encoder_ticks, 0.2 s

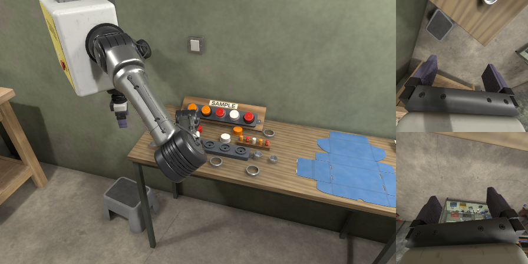R joints -1 70 -49 136 39 -75 2, 219 -315 171, 0 0 -100, 87 -50 0, 94. L joints 52 20 -130 138 28 -89 110, 101 89 156, 0 0 -100, -39 -92 0, 94. Torso joints 593. Base. Camera -170 -1034 914, 41 68 -61, 85 -53 -1
2037,2846,1492,3595,2492,1193,2070,94,2637,2273,567,3615,2361,1036,3296,94,593,0,0,2048

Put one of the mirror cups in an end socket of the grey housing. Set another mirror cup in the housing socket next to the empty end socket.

2035,2846,1492,3596,2491,1195,2071,94,2636,2274,566,3616,2360,1035,3296,94,593,42,-48,2123
